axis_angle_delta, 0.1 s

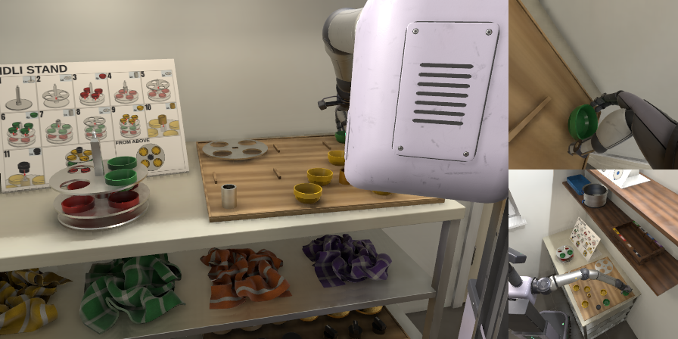R 195 -783 37, -20 -7 -98, 34 -94 0, 68, tips 13 -1 105, 20 80 105, 5 80 105, -8 34 55. Base. Camera 91 471 384, 28 -89 -35, -95 -30 0

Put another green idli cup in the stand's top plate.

position: 0.1 0.0 0.0; gripper: 6.1; thumb: 0.0 0.5 0.0; index: 0.0 -0.5 0.0; middle: 0.0 -0.5 0.0; ring: 0.0 0.0 0.0
base: 0.0 0.0 0.0
